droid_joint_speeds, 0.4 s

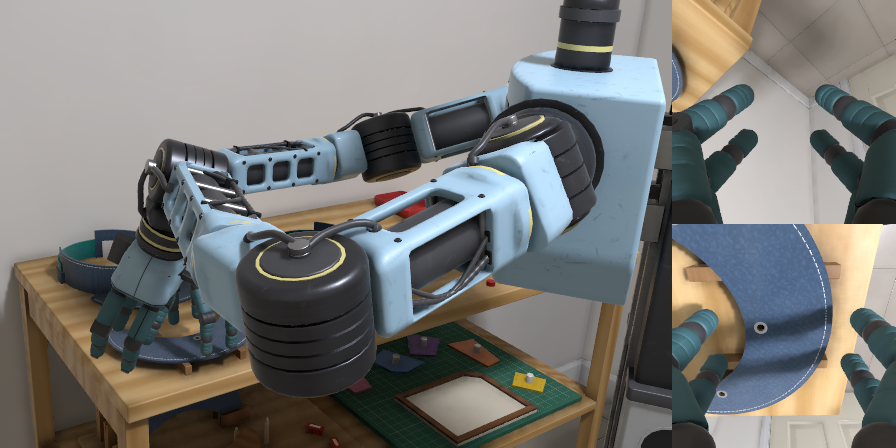R joints 67 -8 -73 54 60 -92 -87, 502 76 843, -1 0 -100, -82 58 0, 88, tips 19 -52 131, 19 52 131, -19 52 131, -19 -52 131. L joints 63 67 -67 120 62 -80 -28, 492 272 922, 37 3 -93, -19 98 -5, 40, tips 19 28 131, 19 -28 131, -19 -28 131, -19 28 131. Torso joints 680. Base. Camera 20 945 1365, 30 -89 -34, -94 -34 5

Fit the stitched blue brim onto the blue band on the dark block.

[-0.08, -0.02, -0.04, -0.08, -0.05, 0.11, -0.03, 0.21, 0.000, 0.000, 0.000, 0.000, 0.000, 0.000, 0.000, 0.000, 0.000, 0.000, 0.000, 0.000, 0.00, 0.00, 0.00, 0.00, 0.00, 0.00, 0.00, 0.64, 0.000, 0.000, 0.000, 0.000, 0.000, 0.000, 0.000, 0.000, 0.000, 0.000, 0.000, 0.000, 0.000, 0.000, 0.000, 0.000]
